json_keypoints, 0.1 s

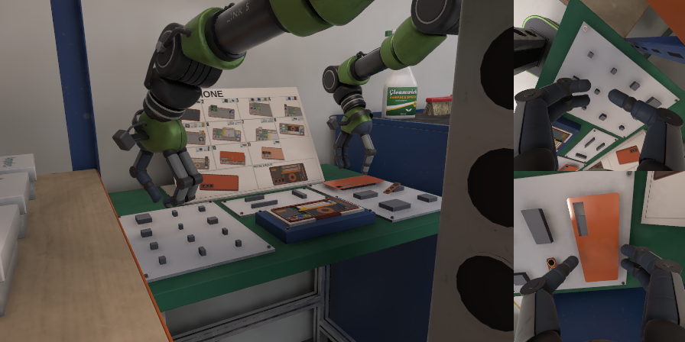R 463 -242 55, 1 0 -100, 100 0 1, 61, tips 0 -40 145, 12 38 147, -12 39 147. L 296 300 85, 0 0 -100, 87 49 0, 22, tips 0 20 130, 12 -19 131, -12 -19 131. Base. Camera -282 428 271, 87 -44 -23, -46 -89 -2
{"right": {"points": [461.1, -242.3, 175.1, 422.2, -242.5, 54.5, 503.6, -242.3, 55.7], "thumb": [0.0, -39.7, 145.5], "index": [11.5, 38.5, 146.5], "middle": [-11.5, 39.1, 146.8]}, "left": {"points": [296.3, 299.8, 205.0, 314.7, 310.2, 85.0, 277.9, 289.3, 85.0], "thumb": [0.0, 20.3, 129.7], "index": [11.5, -19.0, 130.6], "middle": [-11.5, -19.2, 130.5]}, "base": [0.0, 0.0, 0.000]}

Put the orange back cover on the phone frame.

{"right": {"points": [459.8, -242.1, 175.6, 420.8, -242.3, 55.0, 502.4, -242.1, 56.2], "thumb": [0.0, -40.0, 145.5], "index": [11.5, 38.8, 146.6], "middle": [-11.5, 39.4, 146.8]}, "left": {"points": [296.4, 299.8, 204.9, 314.8, 310.2, 84.9, 278.0, 289.3, 84.9], "thumb": [0.0, 21.0, 129.7], "index": [11.5, -19.1, 130.5], "middle": [-11.5, -19.3, 130.4]}}
